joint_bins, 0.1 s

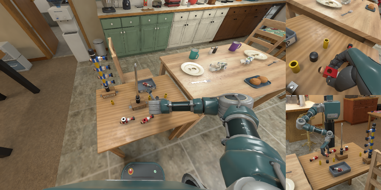R joints 69 37 -106 110 27 -92 157, 520 -118 41, 33 18 -93, 45 -89 -1, 18, tips 15 28 124, 24 61 126, 7 62 126, -10 40 60, -21 39 54. Torso joints 639. Base. Head 0 51. Camera 130 -2 655, 62 1 -78, 1 -100 0

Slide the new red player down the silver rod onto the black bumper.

137 133 129 137 133 128 120 8 128 128 128 128 128 128 128 128 128 128 129 127 128 129 127 128 128 128 128 128 128
